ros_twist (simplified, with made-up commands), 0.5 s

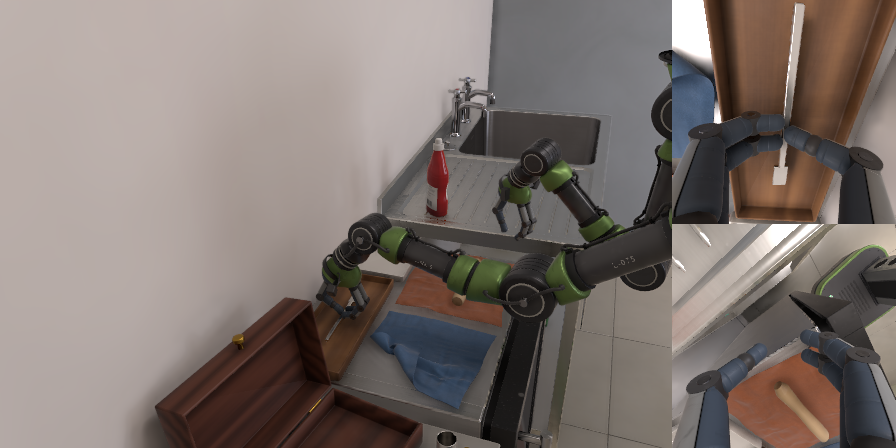R 402 -357 75, -3 1 -100, -80 60 3, 36, tips 0 -27 145, 12 26 147, -12 26 147. L 760 35 23, 0 0 -100, 99 -10 0, 0, tips 0 9 128, 12 -8 130, -12 -8 130. Base. Camera 413 1146 856, 27 -85 -46, -96 -28 -5

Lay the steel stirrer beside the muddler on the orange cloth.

right_twist: {linear: {x: 0.000, y: 0.000, z: 0.000}, angular: {x: 0.00, y: 0.00, z: 0.00}}
right_gripper: {position: 0.035}
right_thumb: {thumb_x: 0.000, thumb_y: 0.000, thumb_z: 0.000}
right_index: {index_x: 0.000, index_y: 0.000, index_z: 0.000}
right_middle: {middle_x: 0.000, middle_y: 0.000, middle_z: 0.000}
left_twist: {linear: {x: -0.001, y: 0.001, z: 0.071}, angular: {x: 0.00, y: 0.00, z: 0.00}}
left_gripper: {position: 0.001}
left_thumb: {thumb_x: 0.000, thumb_y: -0.009, thumb_z: -0.005}
left_index: {index_x: 0.000, index_y: 0.006, index_z: -0.003}
left_middle: {middle_x: 0.000, middle_y: 0.005, middle_z: 0.000}
cmd_vel: {linear: {x: 0.000, y: 0.000}, angular: {z: 0.000}}
